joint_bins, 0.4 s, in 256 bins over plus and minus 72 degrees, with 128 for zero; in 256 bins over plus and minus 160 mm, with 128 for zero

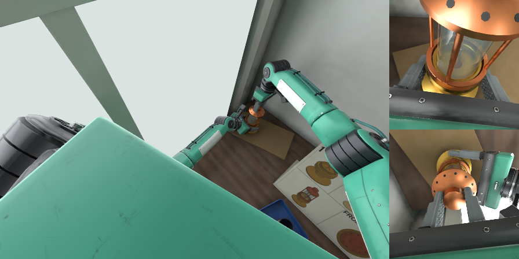R joints 69 -5 -78 43 65 -84 -23, 712 55 174, 0 0 -100, -94 35 0, 31. L joints 16 -3 -10 70 38 -33 135, 713 55 46, 73 -48 -49, -55 -83 0, 76. Torso joints 815. Base. Camera 116 38 792, 45 28 -84, 53 -85 0

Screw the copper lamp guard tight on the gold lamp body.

126 128 133 129 123 126 211 0 128 128 128 128 128 128 128 155 127 128 128 128
